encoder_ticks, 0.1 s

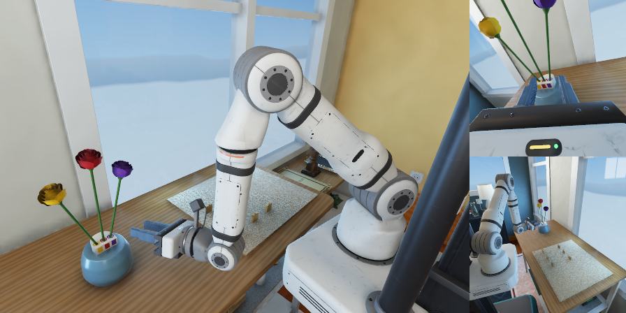R joints -67 46 131 34 -83 15, 392 463 155, 84 54 -7, 50 -82 -28, 39. Torso joints 492. Camera -157 617 616, 71 -56 -43, -60 -80 4
1286,2568,3538,2439,1103,2214,39,492

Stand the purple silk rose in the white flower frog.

1265,2507,3581,2464,1182,2201,79,492
